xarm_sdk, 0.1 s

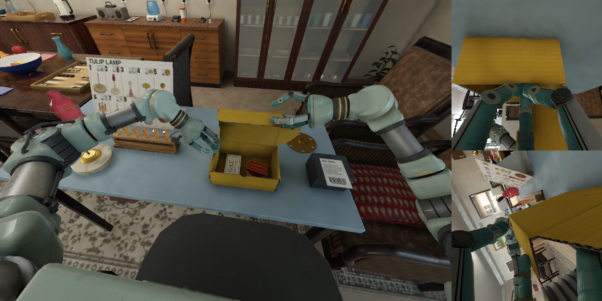R 555 -75 231, 13 93 -34, -74 -14 -66, 54, tips 0 -37 147, 28 16 146, -33 16 146. L 516 122 92, 6 -65 -76, 84 44 -31, 0, tips 0 1 144, 3 -8 146, -7 -6 147. Base. Head 9 47. Camera 101 13 544, 67 11 -74, 16 -99 0
right.set_servo_cartesian([554.8, -75.3, 230.6, -117.2, 42.1, -26.8])
right.set_gripper_position(324)
right.move_thumb(0.0, -36.8, 146.8)
right.move_index(27.7, 16.3, 145.9)
right.move_middle(-32.8, 15.8, 145.8)
left.set_servo_cartesian([515.6, 122.3, 92.4, -157.6, 34.9, 130.9])
left.set_gripper_position(0)
left.move_thumb(0.0, 0.5, 143.5)
left.move_index(2.9, -8.2, 146.3)
left.move_middle(-6.7, -5.6, 146.5)
base.move(0.0, 0.0, 0.0)
head.move(9.1, 47.4)

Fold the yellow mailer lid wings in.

right.set_servo_cartesian([556.5, -74.3, 211.0, -117.3, 41.5, -30.4])
right.set_gripper_position(363)
right.move_thumb(0.0, -37.5, 146.5)
right.move_index(35.9, 13.7, 147.0)
right.move_middle(-29.8, 25.8, 146.8)
left.set_servo_cartesian([512.1, 120.5, 80.9, -157.2, 33.9, 130.9])
left.set_gripper_position(264)
left.move_thumb(0.0, -23.4, 125.9)
left.move_index(-30.0, 17.5, 111.9)
left.move_middle(27.2, 15.4, 112.5)
